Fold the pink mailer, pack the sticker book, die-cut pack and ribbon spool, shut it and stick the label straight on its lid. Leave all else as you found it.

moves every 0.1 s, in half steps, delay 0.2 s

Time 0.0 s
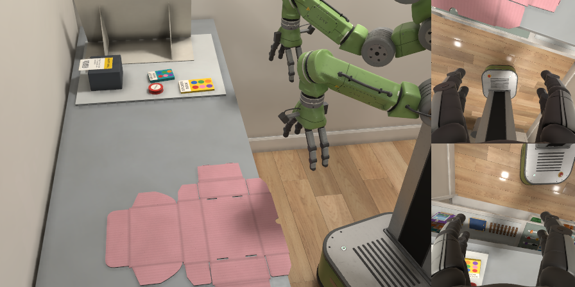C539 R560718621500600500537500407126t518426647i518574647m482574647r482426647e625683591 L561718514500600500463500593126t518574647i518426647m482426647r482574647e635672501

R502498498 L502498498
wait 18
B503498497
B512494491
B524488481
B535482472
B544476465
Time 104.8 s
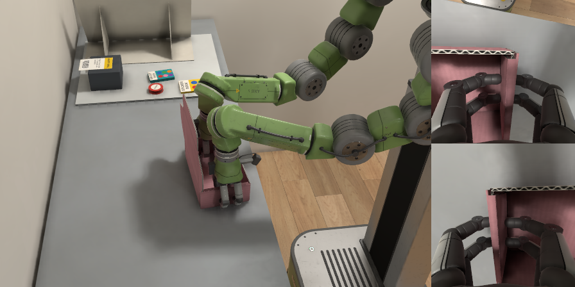C539 R495739539495598520522520405008t519486629i518510626m482510625r482486629e565693561 L508743488502600492523492403006t518512628i518490625m482490626r482512627e583690488

R502444502t500496500i500504500m500504500r500497499 L487504519500488498500i502515489m502514491r502482488
R499436518t500496500i500504501m500503501r500497500 L476504528498484498500i502515489m502515491r502482489
R495428544500496500500t499498501i500504503m500503503r500498502 L470504536498482498500i502515490m502515491r502483489
R491444576500482498500i500504504m500504504r500498502 L465504542500482500500i502515489m502515491r502483489
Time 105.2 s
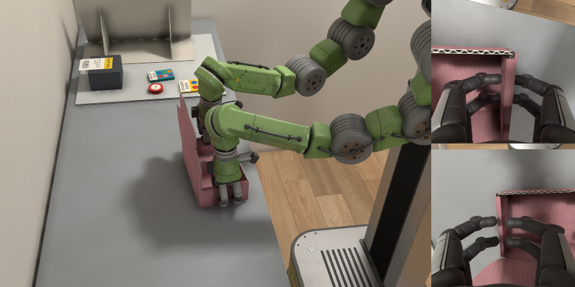C539 R495728539495598520522520405013t519483629i518512625m482513625r482484628e564688560 L506743490502600492527492404006t518512628i518490625m482490626r482512627e581689488

R489474605498464494500i500504504m500504504 L465504544500482500500i502515489m502515491r502482489
R488496621497452492500t500500501r500499501 L465504544500484500500i502515489m502515491r502482489
R488500623496448494500m500502502 L465504542500484500500i502515490m502515491r502482489
R486500623496448494500i500501501 L465504542500482500500i502515490m502515491r502482489
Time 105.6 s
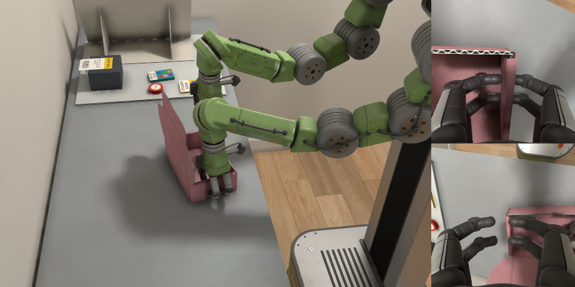C539 R493717553494598518535519408020t518481630i518517629m482517629r482482630e564683567 L499743497504600492539491408006t518512627i518490625m482490626r482512627e573687492

R486500621496450494500 L465504540502482500500i502515490m502515491r502482489
R486500621496450494500i500501500 L470504536502484500500i502515490m502515491r502482489
R488500621498448494500 L476504530500484500500t500492495i502515490m502514492r502483489
R488500621498448494500 L487504519500488500500t500493496i502513491m502512493r502485491
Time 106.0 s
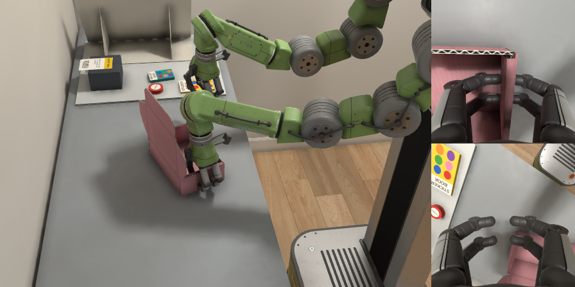C539 R490717579493599512567513427021t519481631i518518631m482518631r482482630e566683579 L491743505505600493550491414006t518512628i518490625m482490626r482512627e564682496

R488498621498450494500 L495504508t500495498i502511494m502510495r502487493
R486498621496450496500 L502502502t500497499i501505497m501505498r501494497
R486498619496448496500 Lt501500500i500500501m500501500r500499500
R489518607496448494500 L504500500500498498500t500501500i500499500m500499500r500501500
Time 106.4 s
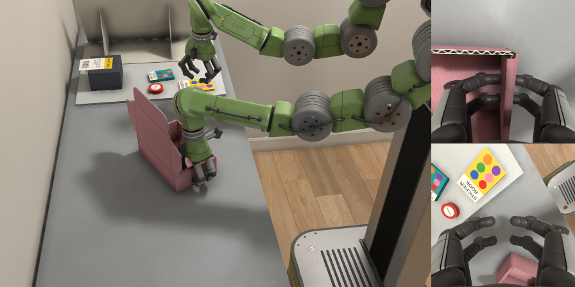C539 R487718605495600507589508456022t519481631i518519630m482518631r482482630e562680590 L487743510505600493557491418006t518512628i518491625m482490626r482512627e560680498

R490544590498450494500 Lt500500499i500500499m500500499r500499500
R494560554498450496500 L502486500i500499500m500499500r500500499
R499560520498450496500 L502466500t500500499i500499500r500501500
R502540498498464498500 L502450498t500503500i500497500m500497500r500503500
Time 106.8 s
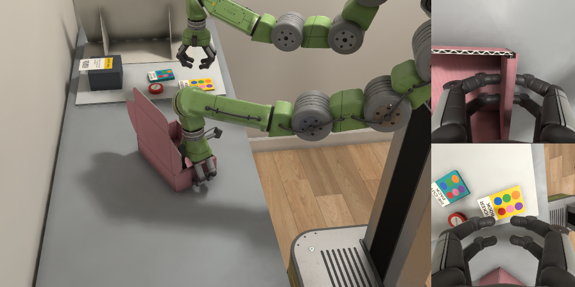C539 R484722628498600502600502491022t519481631i518519630m482518631r482482630e556675601 L487743510506600493558491419008t518513628i518490626m482489626r482513628e560680498

R504514494500484500500 L504444498t500502500i500499500m500499500r500501500
R504500496 L504442498t500503500i500498500m500497500r500502500
L504444498500502500500t500502501i500498501m500498501r500501501
R502500498500500500500 L506442494502522500500t500503502i500496503m500496503r500503502
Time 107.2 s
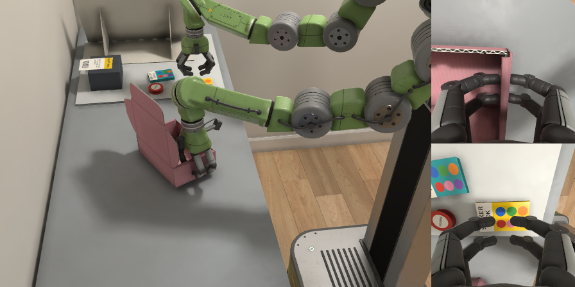C539 R483731631500600499599500517022t519481631i518519630m482518631r482482630e555676603 L487735510506600493558491419012t518515627i518488626m482487626r482515628e560677498

L511438491502548498500i500495503m500496503r500503502
L515434487504566498500t500502502i500496503m500496503r500503502
L517434483504570498500i500497502
L516436477504572498500i500498502
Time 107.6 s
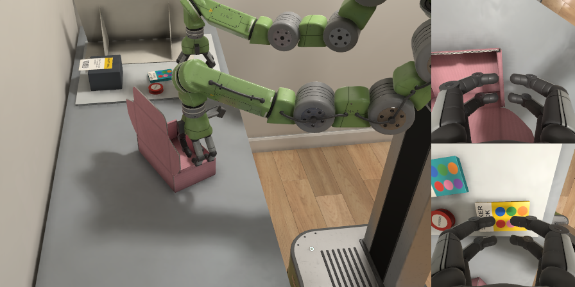C539 R483731631500600500599500517022t519481631i518519630m482518631r482482630e555676603 L488722509504600493543492410018t518518629i518484628m482484628r482517629e561672497

L514438473504572498500m500499501
L508440466504572498500
L505444458504570498500
L503450452504570498500
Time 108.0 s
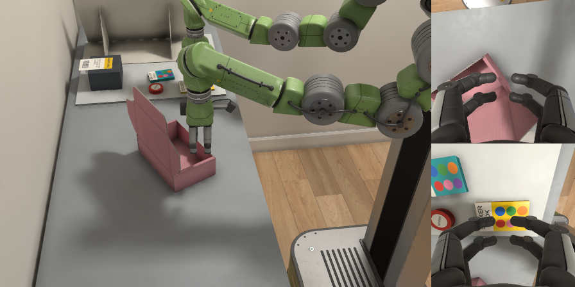C539 R483731631500600500599500517022t519481631i518519630m482518631r482482630e555676603 L491709505501600495493495400022t518519630i518482630m482482630r482518630e564664495

L502452448504572498500
L501458452504572498500
L501464458504570500500e495470480
L500476472502550500500e493486487
